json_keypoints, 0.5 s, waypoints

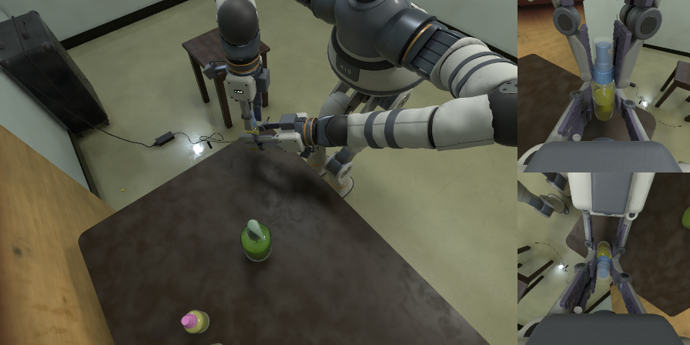R 450 31 155, 0 1 -100, 78 62 0, 22. L 452 28 95, 53 -76 -38, -82 -57 -1, 31. Camera 668 406 632, -26 -44 -86, -81 59 -5
{"right": {"points": [450.7, 29.0, 274.6, 433.9, 17.6, 154.5, 466.5, 43.6, 154.7]}, "left": {"points": [388.0, 119.2, 140.2, 430.9, 13.7, 94.7, 472.9, 43.0, 95.1]}}

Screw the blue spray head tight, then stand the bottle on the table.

{"right": {"points": [449.8, 29.1, 274.1, 434.0, 31.8, 154.1, 465.9, 30.0, 154.1]}, "left": {"points": [388.0, 119.4, 140.4, 435.3, 16.9, 95.1, 468.2, 39.8, 95.2]}}
